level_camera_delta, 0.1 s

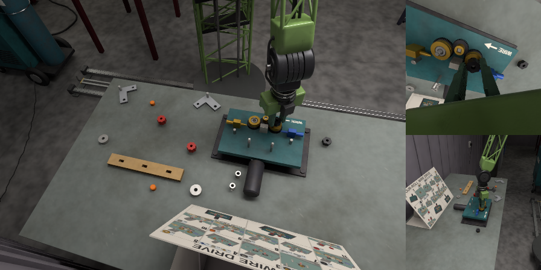R 159 710 485, 0 100 0, 95 0 32, 26. Base. Camera 1648, -8 84 54, 100 10 0

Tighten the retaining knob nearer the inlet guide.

R500500500500494500515 B500500500
